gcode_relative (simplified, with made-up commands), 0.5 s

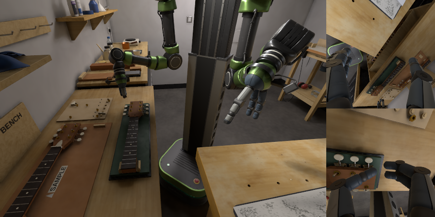R 336 -331 81, -8 -10 -99, -57 -81 13, 14, tips 0 -16 129, 12 15 131, -12 15 131. L 441 324 273, 27 -10 -96, 91 -31 29, 126, tips 0 75 145, 12 -74 147, -12 -74 147. Base. Camera 880 360 557, -67 -49 -56, -58 81 -2

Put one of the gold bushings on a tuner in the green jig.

T1 G91 G1 X11.1 Y-96.5 Z-14.8 A6.0 B-0.1 C-16.0 S13.7
T2 G91 G1 X0.0 Y-0.4 Z0.1
